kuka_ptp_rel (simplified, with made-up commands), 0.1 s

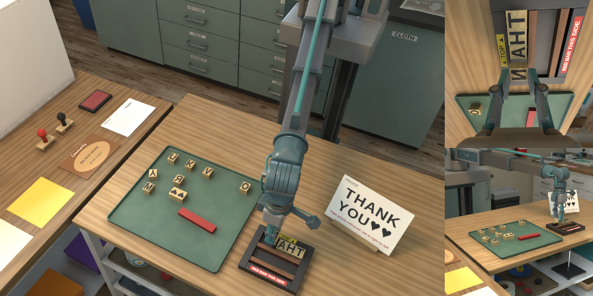R joints -12 88 221 216 0 -88 -78, 927 183 67, 0 0 -100, 100 0 0, 29. Torso joints 696. Camera 1484 329 997, -60 -32 -73, -47 88 0

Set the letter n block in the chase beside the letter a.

PTP_REL {A1 0.00, A2 -0.13, A3 0.1, A4 0.0, A5 0.00, A6 0.13, A7 0.00}
GRIP(21.2)
